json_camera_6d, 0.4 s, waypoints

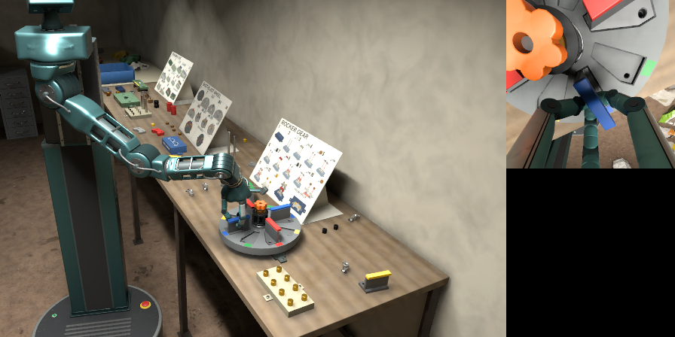R -56 179 1499, -1 91 41, -54 34 -77, 2, tips 0 -6 150, 13 8 152, -5 3 151. Base. Camera 878, 3 -90 -42
{"arm": {"position": [-0.056, 0.179, 1.499], "rotation": [0.841, 0.228, -0.490, -0.541, 0.340, -0.770], "gripper": 0.002, "thumb": [0.000, -0.006, 0.150], "index": [0.013, 0.008, 0.152], "middle": [-0.005, 0.003, 0.151]}, "base": [0.000, 0.000, 0.000]}

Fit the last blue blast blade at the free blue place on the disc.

{"arm": {"position": [-0.055, 0.178, 1.498], "rotation": [0.840, 0.225, -0.493, -0.542, 0.341, -0.768], "gripper": 0.022, "thumb": [0.000, -0.022, 0.152], "index": [0.020, 0.011, 0.151], "middle": [-0.019, 0.011, 0.151]}, "base": [0.000, 0.000, 0.000]}
